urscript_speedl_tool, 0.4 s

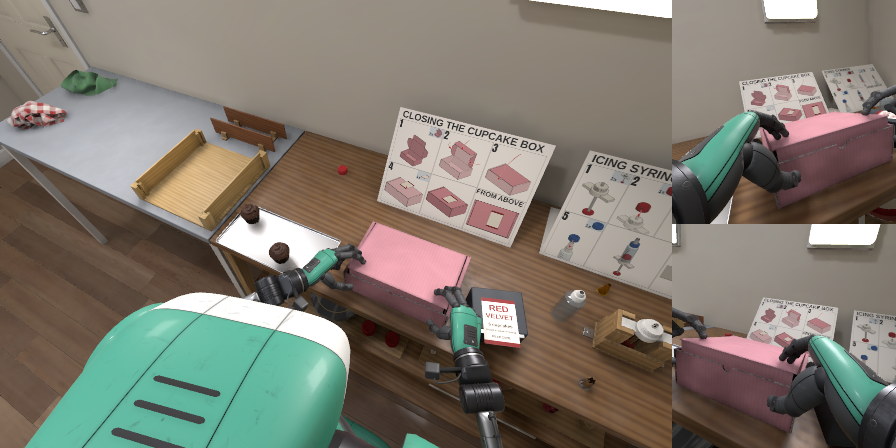R 180 813 364, -33 67 66, 37 -56 74, 59, tips 15 11 124, 24 82 125, 6 88 125, -10 41 65, -22 40 59. L -9 813 467, 73 67 9, -42 55 -73, 58, tips 15 -12 124, 24 -82 125, 7 -87 125, -10 -41 63, -21 -40 57. Base. Camera 913, -5 79 61, 100 7 0

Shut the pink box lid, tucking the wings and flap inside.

speedl(in_tool([-0.023, -0.033, 0.031, 0.01, -0.12, 0.00]), a=5) # right
rq_move(127) # right
set_thumb([0.000, 0.021, 0.000]) # right
set_index([-0.002, -0.009, 0.000]) # right
set_middle([0.000, -0.002, 0.002]) # right
set_ring([0.001, -0.002, -0.004]) # right
set_little([0.002, -0.001, -0.002]) # right
speedl(in_tool([-0.021, 0.032, 0.030, -0.01, -0.12, 0.00]), a=5) # left
rq_move(130) # left
set_thumb([0.000, -0.022, 0.000]) # left
set_index([-0.002, 0.009, 0.000]) # left
set_middle([-0.002, 0.006, 0.000]) # left
set_ring([0.001, 0.001, -0.005]) # left
set_little([0.002, 0.001, -0.005]) # left
set_base([0.000, 0.000, 0.000])
